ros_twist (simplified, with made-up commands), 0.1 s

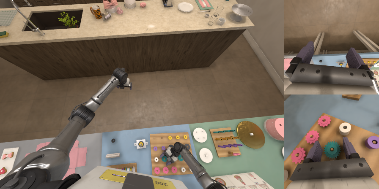R 41 -206 40, -64 53 -55, 64 77 0, 61. L 543 202 273, 0 0 -100, 0 -100 0, 94. Base. Camera 215 8 1002, 36 5 -93, 15 -99 0

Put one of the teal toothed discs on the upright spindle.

right_twist: {linear: {x: 0.000, y: 0.000, z: 0.000}, angular: {x: 0.00, y: 0.00, z: 0.00}}
right_gripper: {position: 0.043}
left_twist: {linear: {x: 0.000, y: 0.000, z: 0.000}, angular: {x: 0.00, y: 0.00, z: 0.00}}
left_gripper: {position: 0.094}
cmd_vel: {linear: {x: 0.000, y: 0.000}, angular: {z: 0.00}}
